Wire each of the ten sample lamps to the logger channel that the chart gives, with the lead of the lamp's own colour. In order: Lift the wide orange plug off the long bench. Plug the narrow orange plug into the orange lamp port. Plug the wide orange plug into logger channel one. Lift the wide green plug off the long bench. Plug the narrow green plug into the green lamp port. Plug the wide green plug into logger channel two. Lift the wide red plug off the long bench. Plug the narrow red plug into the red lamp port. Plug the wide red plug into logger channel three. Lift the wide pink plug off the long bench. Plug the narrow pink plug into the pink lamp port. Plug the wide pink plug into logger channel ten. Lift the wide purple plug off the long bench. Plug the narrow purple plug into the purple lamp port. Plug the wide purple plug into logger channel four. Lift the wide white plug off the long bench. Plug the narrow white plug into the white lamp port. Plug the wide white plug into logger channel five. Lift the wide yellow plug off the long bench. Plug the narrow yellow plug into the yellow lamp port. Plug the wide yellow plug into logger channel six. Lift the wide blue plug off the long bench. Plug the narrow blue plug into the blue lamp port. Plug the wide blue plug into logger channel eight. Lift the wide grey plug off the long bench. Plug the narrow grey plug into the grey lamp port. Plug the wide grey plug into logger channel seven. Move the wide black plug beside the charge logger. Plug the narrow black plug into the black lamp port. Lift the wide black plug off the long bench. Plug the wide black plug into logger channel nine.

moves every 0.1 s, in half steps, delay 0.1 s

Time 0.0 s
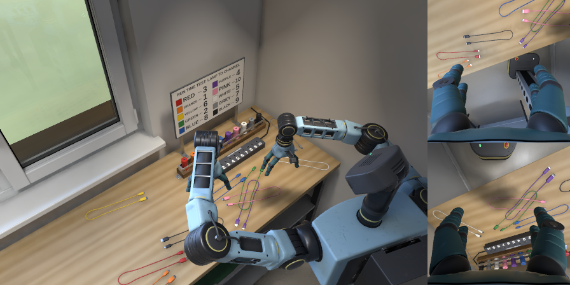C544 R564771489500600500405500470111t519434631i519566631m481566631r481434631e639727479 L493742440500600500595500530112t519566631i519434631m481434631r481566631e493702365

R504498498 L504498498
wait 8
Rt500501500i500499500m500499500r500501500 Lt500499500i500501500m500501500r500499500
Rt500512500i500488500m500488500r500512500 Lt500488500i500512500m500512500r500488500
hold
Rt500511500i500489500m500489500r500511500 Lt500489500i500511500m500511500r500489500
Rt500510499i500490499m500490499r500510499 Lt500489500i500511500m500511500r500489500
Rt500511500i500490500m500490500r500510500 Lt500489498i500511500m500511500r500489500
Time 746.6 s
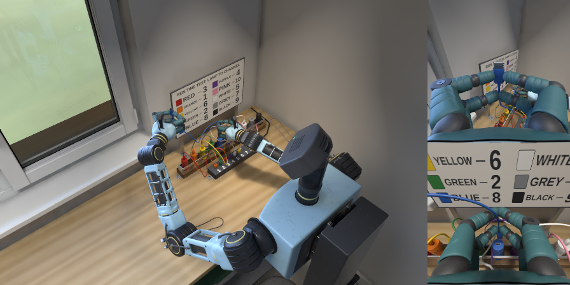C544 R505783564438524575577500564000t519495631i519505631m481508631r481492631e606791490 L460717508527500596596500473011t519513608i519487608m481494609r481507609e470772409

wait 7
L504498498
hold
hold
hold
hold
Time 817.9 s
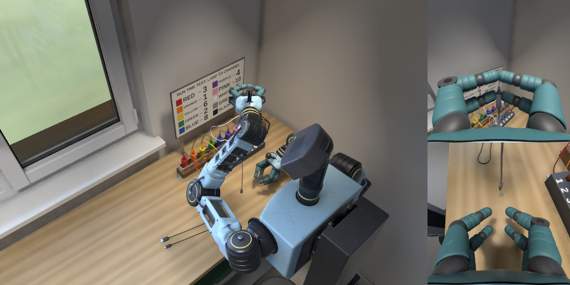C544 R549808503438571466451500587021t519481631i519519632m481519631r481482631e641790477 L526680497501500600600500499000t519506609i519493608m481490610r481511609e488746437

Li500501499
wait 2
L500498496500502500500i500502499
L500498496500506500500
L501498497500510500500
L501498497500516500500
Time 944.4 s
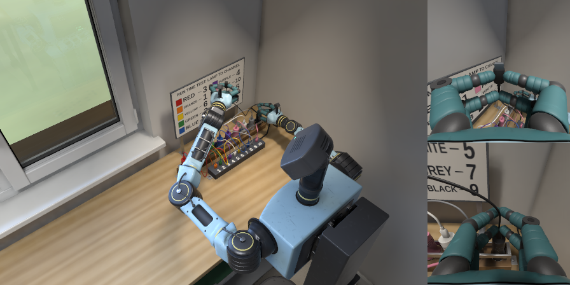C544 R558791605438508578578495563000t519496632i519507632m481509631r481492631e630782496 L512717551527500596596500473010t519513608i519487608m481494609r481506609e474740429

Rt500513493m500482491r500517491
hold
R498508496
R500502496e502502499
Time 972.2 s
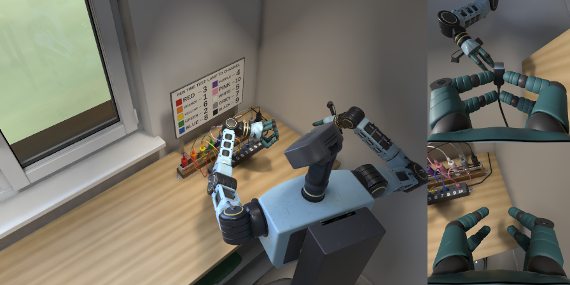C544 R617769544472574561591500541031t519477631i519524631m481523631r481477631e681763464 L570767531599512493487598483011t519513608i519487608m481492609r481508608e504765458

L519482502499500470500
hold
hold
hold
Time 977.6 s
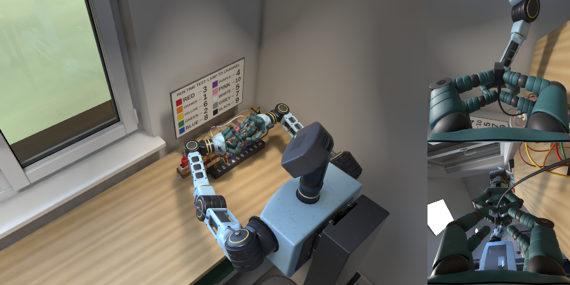C544 R531766533422497438508599485031t519477631i519524631m481523631r481477631e614781502 L529764524596495528510598485011t519513608i519487608m481492609r481508608e494764434

R497498495
hold
hold
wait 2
R500498496
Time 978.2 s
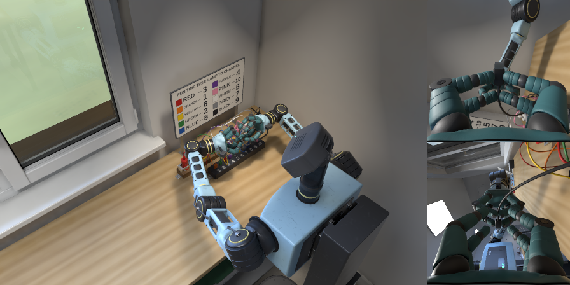C544 R530766533421497438508599485031t519477631i519524631m481523631r481477631e613781502 L529764524596495528509598485011t519513608i519487608m481492609r481508608e494765434

R497498495 L502498495
hold
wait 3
R495498494
R489496490498502501500
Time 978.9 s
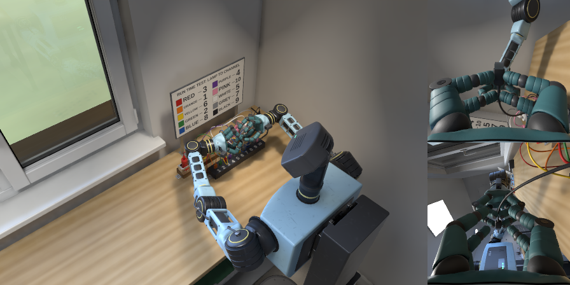C544 R530766533421497438508599485031t519477631i519524631m481523631r481477631e613781502 L529764524596495528509598485011t519513608i519487608m481492609r481508608e494765433

R479496483
R469496477499504498500
R468496475
R470496474
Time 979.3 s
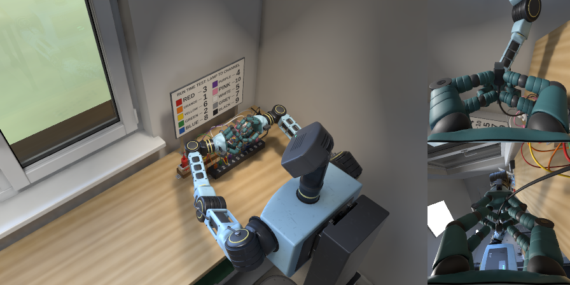C544 R527766531421496439508598484031t519477631i519524631m481523631r481477631e612782502 L529764524596495528509598485011t519513608i519487608m481492609r481508608e494765433

R478496482500502500500
R484496485
R491498491
hold
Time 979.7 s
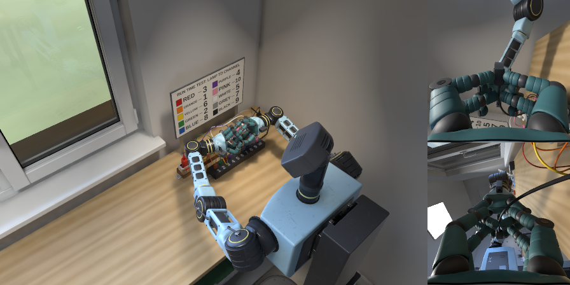C544 R523765528420497440508598484031t519477631i519524631m481523631r481477631e611783501 L529764524596495528509598485011t519513608i519487608m481492609r481508608e494765433

hold
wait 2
R501500497t500506500i500495500m500495500r500504500
hold
Rm500495500r500504500
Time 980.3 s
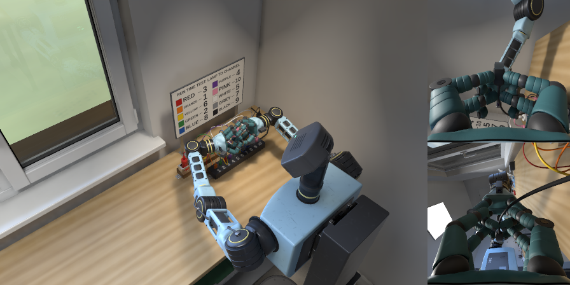C544 R523765528420496440508598484029t519477631i519523631m481523631r481477631e611784500 L529764524596495528509598485011t519513608i519487608m481492609r481508608e494765433

Rt500506500i500495500m500495500r500504500
Rt500506500i500495500m500495500r500504500
Rt500506500m500495500r500504500
Rt500506500i500495500m500495500r500504500
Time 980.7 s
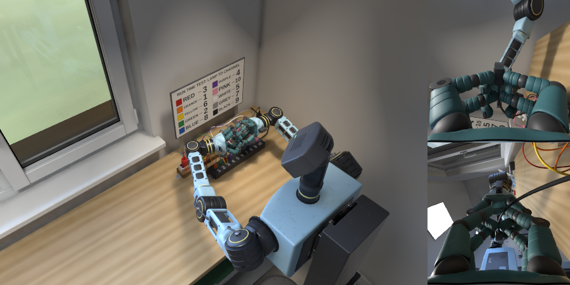C544 R523766528420496440508598484015t519485631i519517631m481517631r481482631e611784500 L529764524596495528509598485011t519513608i519487608m481492609r481508608e494765433

Rt500506500i500495500m500495500r500504500
Rt500506500m500495500r500504500
Rt500505500i500495500m500495500r500504500
Ri500495500m500495500r500504500
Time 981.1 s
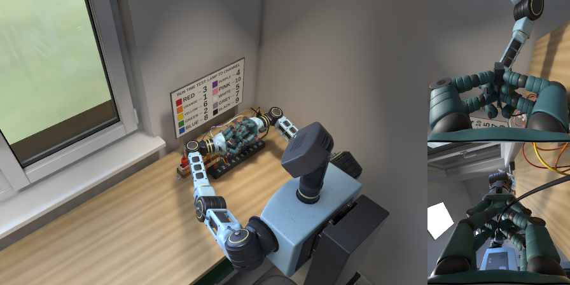C544 R523766528420496440508598484003t519492631i519512631m481512631r481486631e611784500 L529764524596495528509598485011t519513608i519487608m481492609r481508608e494765433

Ri500495500m500495500r500504500
Ri500495500m500497500r500505500
Rt500505499i500494500m500499499r500499500
hold
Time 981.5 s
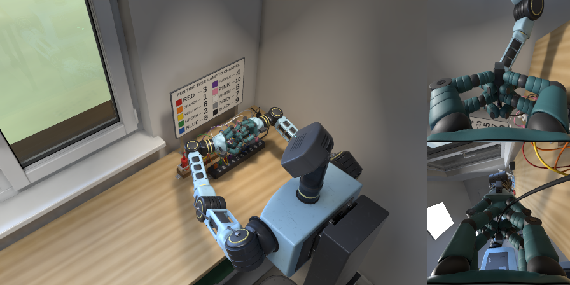C544 R523766528420497440508598484000t519494632i519508632m481509632r481490631e611784500 L529764524596495528509598485011t519513608i519487608m481492609r481508608e494765433

Ri500493499
Rt500504498i500494497m500495498r500504499
Rt500507496i500488494m500489496r500510497
Rt500511494i500483491m500484493r500516494
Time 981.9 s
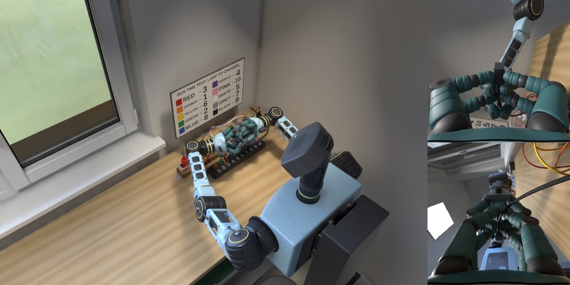C544 R523766528420497440508598484000t519495632i519508633m481509631r481489631e611784500 L529764524596495528509598485011t519513608i519487608m481492609r481508608e494765433

Rt500513493i500481489m500482491r500517492
Ri500481490
hold
Rt500512494
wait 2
Lt500497499
Lt500499500i500501499m500500498r500500498
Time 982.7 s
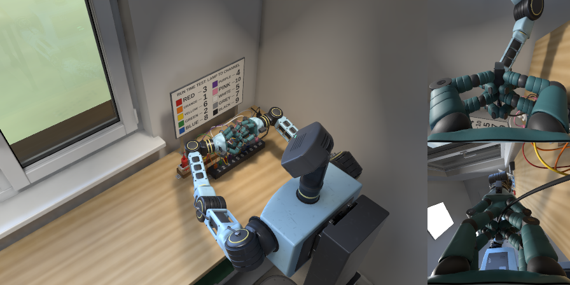C544 R523766528420496440508598484000t519496631i519507632m481507631r481491631e611784500 L529764524596495528509598485011t519513608i519487608m481492609r481508608e494765433

Lt500503501i500497501m500493500r500507500
Lt500505501i500495501m500490500r500510500
Lm500490501r500510501
Lm500491501r500509502
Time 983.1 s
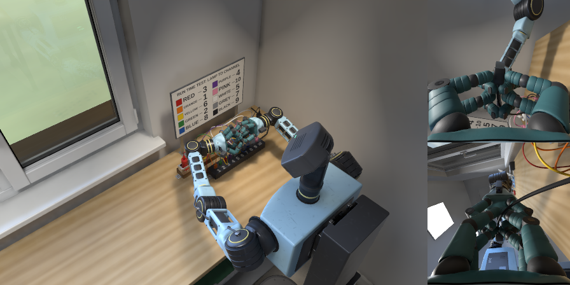C544 R523765528420496440508598484000t519496631i519507632m481507631r481491631e611784500 L529764524596495528509598485017t519517609i519484609m481486608r481514608e494765433

Lm500493501r500506501
Lr500505501
hold
hold
L492498493m500500501r500501501
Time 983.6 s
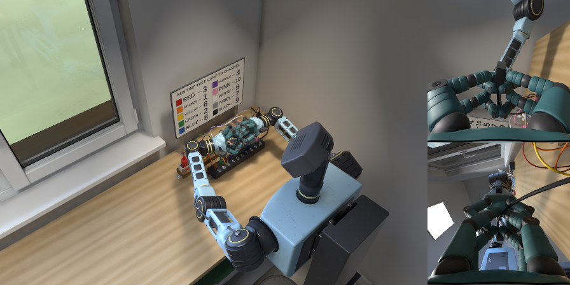C544 R523766528420496440508598484000t519496631i519507632m481507631r481491631e611784500 L529764524596495528509598485020t519518609i519482609m481479609r481520609e494765433

R498498496502500499500 L481500489
R496500500511500499500 L461500483m500501500r500500501
R491500504522500496500 L442500476m500502500r500498500
R484502514547502491500 L430500473m500503500r500497500
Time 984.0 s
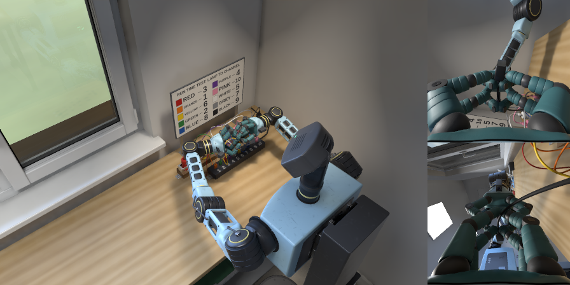C544 R522766528420498440508599486000t519496631i519507632m481507631r481491631e611783500 L525764523596495528509598485020t519518609i519482609m481479610r481521610e493765433

R478502519567504488500 L427502472
R473504526584508487500 L438500476
R470504525594508484500 L452500478
R468504526599508484500 L465498472
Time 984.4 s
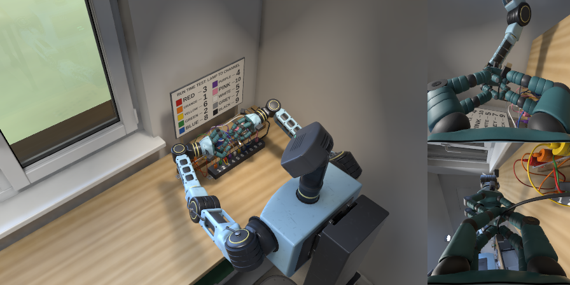C544 R519767532420523445514597520000t519496631i519507632m481507631r481491631e610778505 L514765520596495528509598485020t519518609i519482609m481482610r481518609e489763432

R467506524601508483500 L470498459
R466508521601508483500 L460496428499498503500
R464510517601510483500 L445496398
R463510515601510483500 L433494372499496503500e451582388
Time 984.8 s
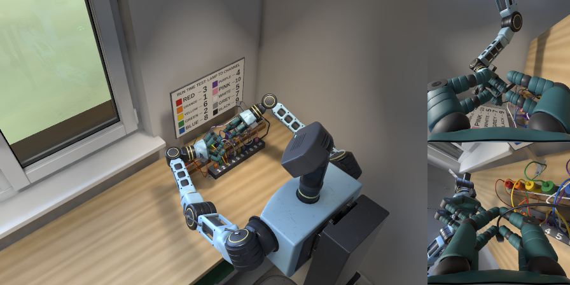C544 R514770537422555470524571566000t519496631i519507632m481507631r481491631e611773509 L508765514596496529509598484020t519518609i519482609m481482610r481518609e485767428

R465512514601510483500 L426494358500496500500e452570381
R472514520596510483500 L424494354500496500500e456556379
R484512527588514485500 L422496353500496500500e462542383
R516508548568524490500 L422494353
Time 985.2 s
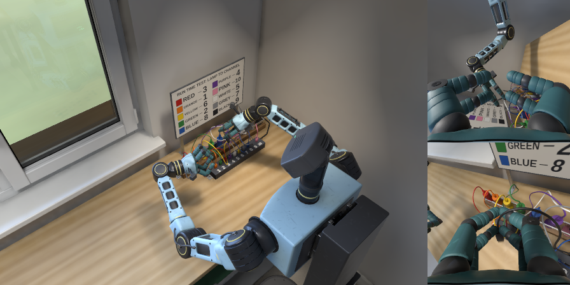C544 R508772541428568508534525591000t519496631i519507632m481507631r481491631e612770511 L496764493594498533508598484020t519518609i519482609m481482610r481518609e478779409

R551502571547536496500 L420494354500498500500
R586496592527546501500 L422494353500498500500
R605492605515550504500 L421494356501496502500
R615494603513552509500 L421494356
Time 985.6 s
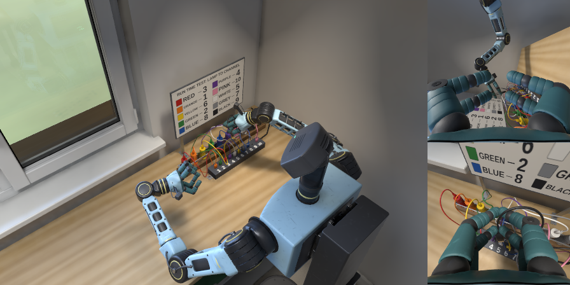C544 R516773553434565538551501586000t519496631i519507632m481507631r481491631e618769511 L483763470593498536508598484020t519518609i519482609m481482610r481518609e473784391

R614500592515550517500 L421494356500496500500
R610512563525542530500 L423494360500498500500e483482408
R602526534537534540500 L426492367500496500500
R588542505543524544500 L440494391
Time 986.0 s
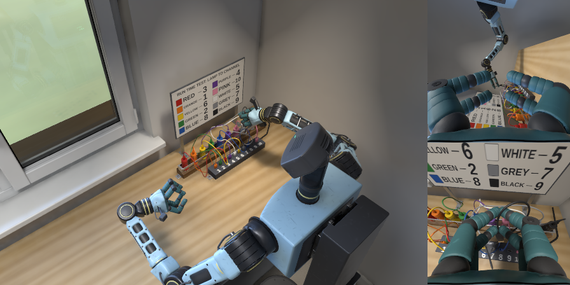C544 R534773567441554560571500570000t519496631i519507632m481507631r481491631e631769508 L470763449592499539508598484020t519518609i519482609m481482610r481518609e470784375

R571558486542516542500e585556398 L457494419
R550576483532510531500 L475498452
R532592487520506519500
R517596494
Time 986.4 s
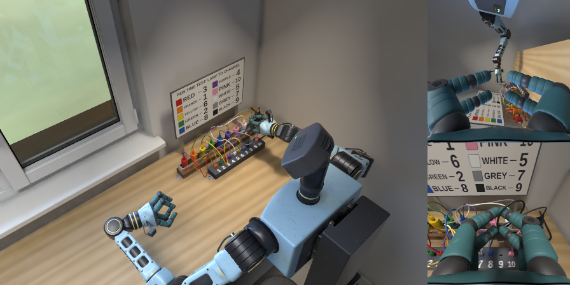C544 R544781566438527574577501564000t519496631i519507632m481507631r481491631e646776494 L463762436592499540508598484020t519518609i519482609m481482610r481518609e469781366

R509590496
R505570497
R503546496 L501498497501500502500
R502526499
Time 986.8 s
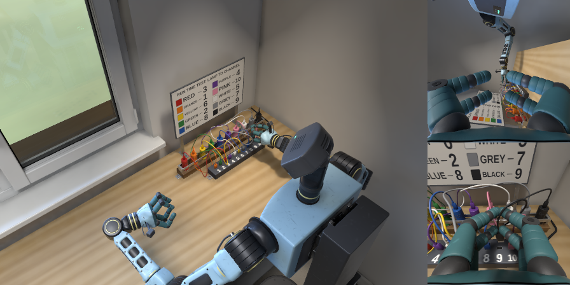C544 R546794566438523575577501563000t519496631i519507632m481507631r481491631e644785484 L463762436592499539508598484020t519518609i519482609m481482610r481518609e469781366

hold
R502504499
hold
hold
hold
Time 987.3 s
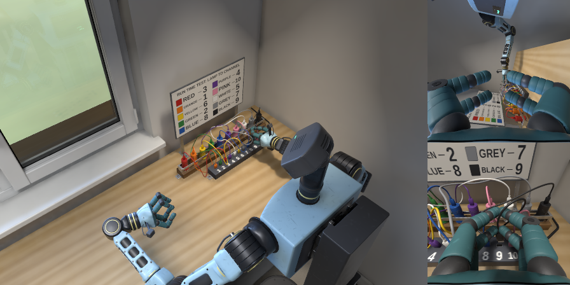C544 R546796566438523575578501563000t519496631i519507632m481507631r481491631e643786482 L463762436592500540507599484020t519518609i519482609m481482610r481518609e469781366

hold
hold
R503498501 L503500501
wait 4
R505500502495498513500
R507502506490498525500
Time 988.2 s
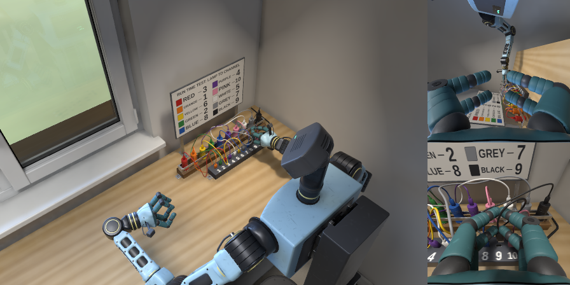C544 R546796566438523575578501563000t519496631i519507632m481507631r481491631e644786482 L463762436592500540507599484020t519518609i519482609m481482610r481518609e469781366

R509504505490498525500
R505502502492498517500
hold
hold
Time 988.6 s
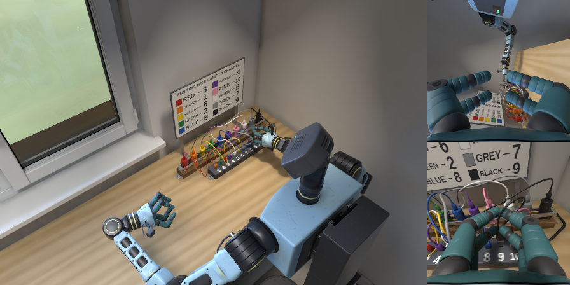C544 R547797567435520573576513564000t519496631i519507632m481507631r481491631e644787480 L463762436592500540507599484020t519518609i519482609m481482610r481518609e469781366

hold
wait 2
R503502496
R504506494
R503514492
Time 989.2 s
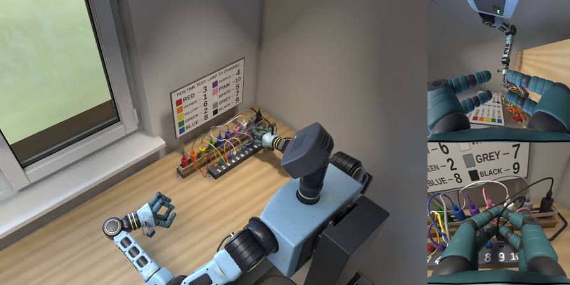C544 R547797567435520573576514564000t519496631i519507632m481507631r481491631e644787480 L463762436592500540507599484020t519518609i519482609m481482610r481518609e469781366

R503518492
R502518495
R501514497
R499510498
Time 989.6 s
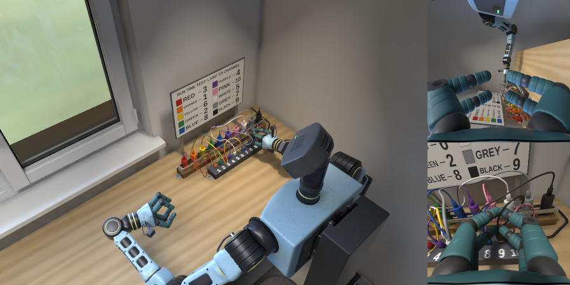C544 R547800566435519573576514564000t519496631i519507632m481507631r481491631e643788479 L463762436592500540507599484020t519518609i519482609m481482610r481518609e469781366

R498508501
R498508501
R499508503
R499508503e500496509
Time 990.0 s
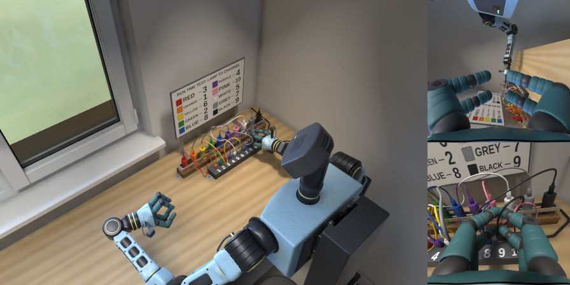C544 R546801566435519573576514564000t519496631i519507632m481507631r481491631e642789478 L463762436592500540507599484020t519518609i519482609m481482610r481518609e469781366

R499506503e500496509
R500508500e499496507
R500510500e496500502
R502512499e495504498
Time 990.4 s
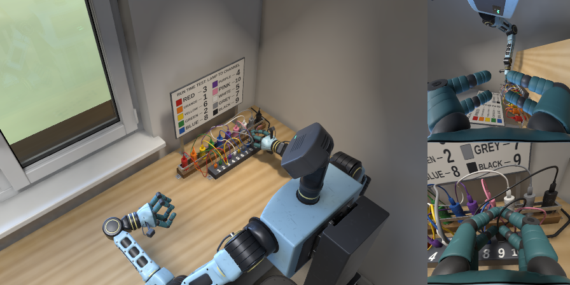C544 R546802567435519573576514564000t519496631i519507632m481507631r481491631e642789479 L463762436592500540507599484020t519518609i519482609m481482610r481518609e469781366

R500514500e494506496
R500518500e493506494
R500520500e493508494
R501524502e492508493
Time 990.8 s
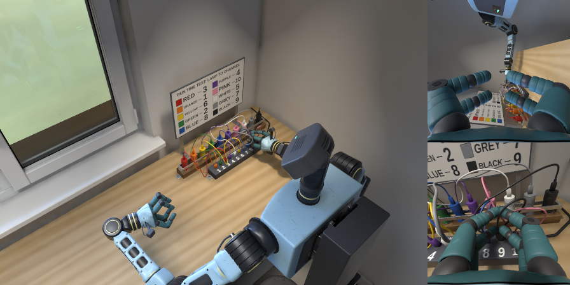C544 R546803567435519573576514564000t519496631i519507632m481507631r481491631e642789479 L463762436592500540507599484020t519518609i519482609m481482610r481518609e469781366

R503526501497500499500e492508493
R503526501e495506494
R503518501e497504495
R504510498e501502497
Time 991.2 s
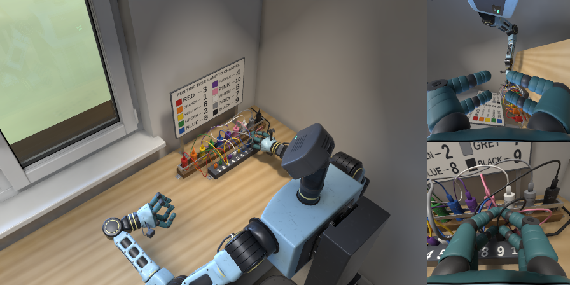C544 R546805567434519573575514564000t519496631i519507632m481507631r481491631e641790478 L463762436592500540507599484020t519518609i519482609m481482610r481518609e469780366

R503504496
R503500496
R501498497
L503498501
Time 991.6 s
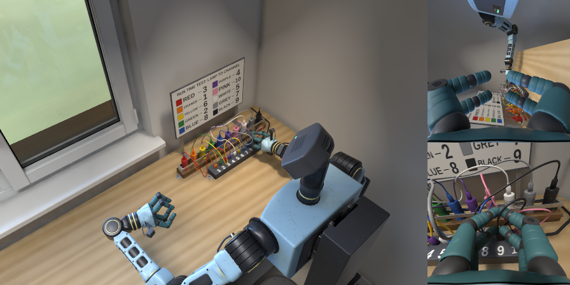C544 R546805567435519573576514564000t519496631i519507632m481507631r481491631e641790478 L463762436592500540507599484020t519518609i519482609m481482610r481518609e469781366

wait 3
Rt500510495i500484492m500485493r500514494
Rt500502498i500493496m500494497r500506497
Rt500492499i500504498m500504499r500497499
Rt500489500i500508499m500508500r500494500
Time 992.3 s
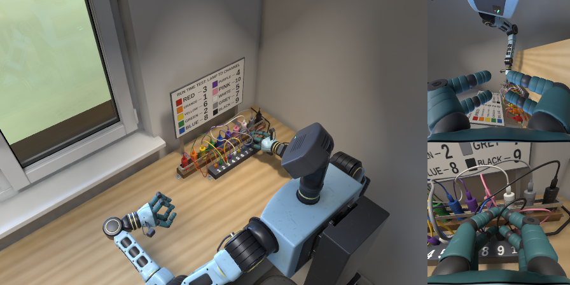C544 R546804567435520573576514564000t519496631i519507632m481507631r481491631e641790478 L463762436592500540507599484020t519518609i519482609m481482610r481518609e469781366

R502500499i500510500m500508500r500493501
Ri500509500m500507500
Ri500507500m500503500r500497501
Rr500499500
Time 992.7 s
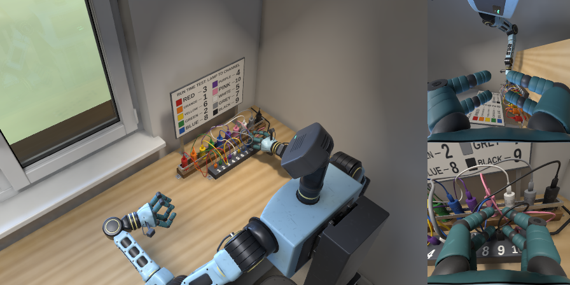C544 R546805566435520573576514564013t519485631i519515631m481515631r481486631e641790478 L463762436592500540507599484020t519518609i519482609m481482610r481518609e469781366

Rm500500501
Ri500501501
hold
Ri500499501
hold
Ri500498500
Ri500498500
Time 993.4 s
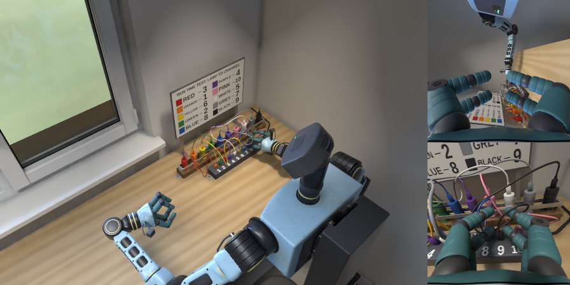C544 R546805567435520573576514564016t519485631i519517631m481515631r481485631e641790478 L463762436592500540507599484020t519518609i519482609m481482610r481518609e469781366

R503498496i500498500
R506496493
R515492484i500499500
R526486475
R539480461
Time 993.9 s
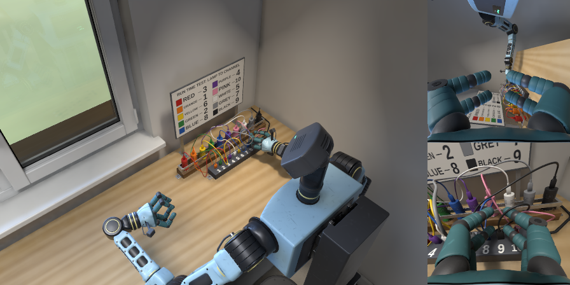C544 R547804565435520573576514564014t519485631i519515631m481515631r481485631e642789477 L463762436592500540507599484020t519518609i519482609m481482610r481518609e469781366

R551470449
R565462454498502496500t500489500i500511500m500511500r500489500
R576452473493506490500t500487500i500513500m500513500r500487500
R581436499486508480500e587394539
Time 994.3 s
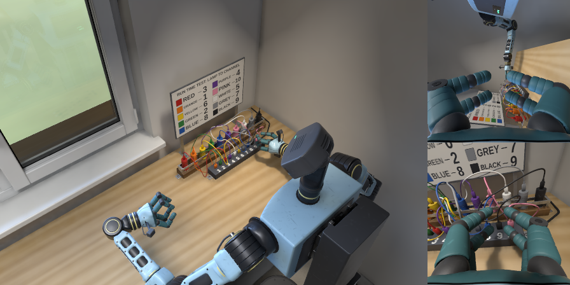C544 R555800558435521573576514563022t519480632i519519632m481519632r481481631e650787472 L463762436592500540507599484020t519518609i519482609m481482610r481518609e469781366

R585420520477504465500e592334583
R570408513471490454500e582298594
R542404482467470449500e556322571
R514406440470450450500e528390535
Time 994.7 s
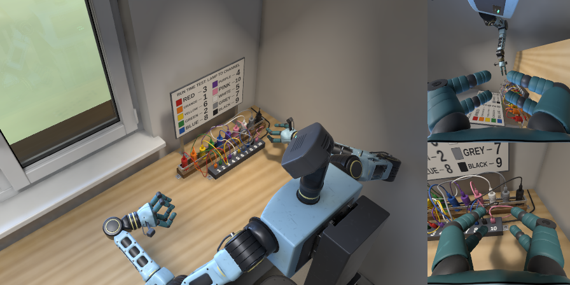C544 R570788561441541570579507561039t519472631i519528631m481528632r481472631e665766479 L463762436592500540507598484020t519518609i519482609m481482610r481518609e469781366

R494412403474430455500e510458511
R491420378482416462500e504494498
R494428366488408470500
R498440375492416477500
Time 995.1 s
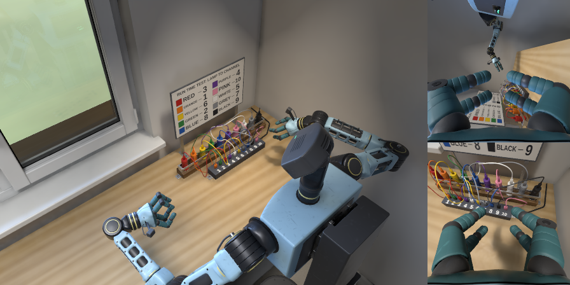C544 R569776546435564542554501584040t519472631i519528631m481528632r481472631e668753482 L463762436592500540507599484020t519518609i519482609m481482610r481518609e469781366

R503454399495432485500
R503470432498452490500
R504484461
hold
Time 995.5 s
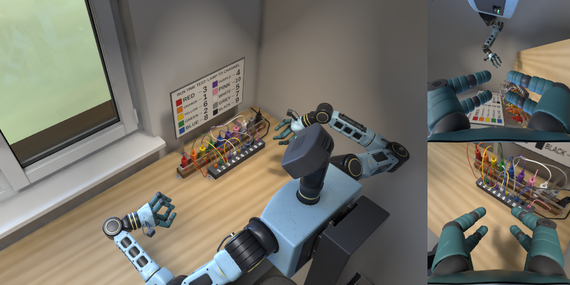C544 R569769531431570516522499598040t519472631i519528631m481528632r481472631e668754482 L463762436592500540507599484020t519518609i519482609m481482610r481518609e469781366

R501496493
hold
hold
hold
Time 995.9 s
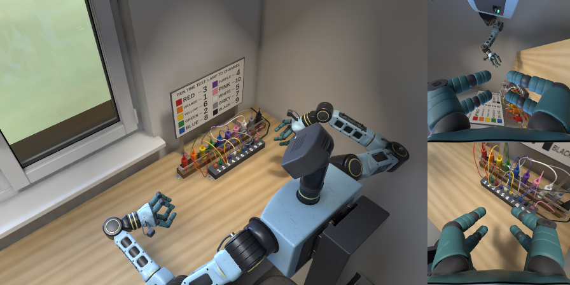C544 R569769529431571513519500598040t519472631i519528631m481528632r481472631e668754482 L463762436592500540507599484020t519518609i519482609m481482610r481518609e469781366

hold
hold
hold
hold
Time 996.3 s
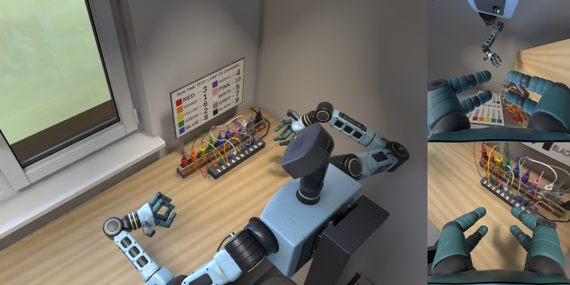C544 R569769529431571513519500598040t519472631i519528631m481528632r481472631e668754482 L463762436592500540507599484020t519518609i519482609m481482610r481518609e469781366

hold
hold
hold
hold
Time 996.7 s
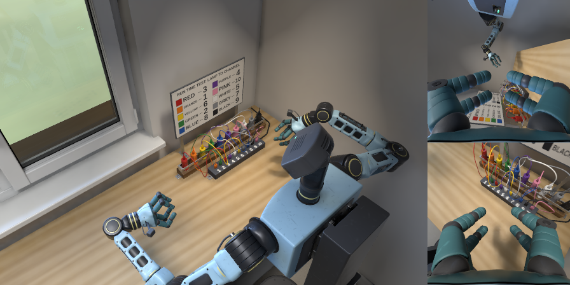C544 R569769529431571513519500598040t519472631i519528631m481528632r481472631e668754482 L463762436592500540507599484020t519518609i519482609m481482610r481518609e469781366

done
